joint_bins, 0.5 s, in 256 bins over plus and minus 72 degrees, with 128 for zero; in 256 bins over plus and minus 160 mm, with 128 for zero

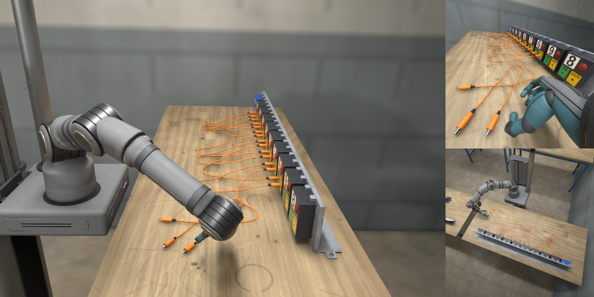R joints 53 61 24 58 17 92 -75, 441 -197 908, -45 35 -82, 66 75 -4, 22, tips 14 15 91, 14 64 92, 5 36 62. Torso joints 539. Base. Camera 440 -879 1422, 4 92 -40, 100 -3 3

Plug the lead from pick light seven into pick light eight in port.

119 109 136 167 112 126 103 71 128 128 128 128 128 128 128 128 128 128 128 128 128
